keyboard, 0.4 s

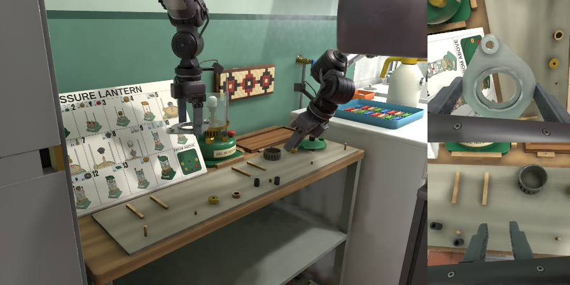R 224 334 928, -40 84 36, 67 0 75, 29. L -64 260 878, 0 100 0, 44 0 -90, 95. Base. Camera 433, 0 33 94, 100 0 0

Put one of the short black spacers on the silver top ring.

R> a35 f30 s65 i2 e2 j2 L> d53 r61 w73 x4
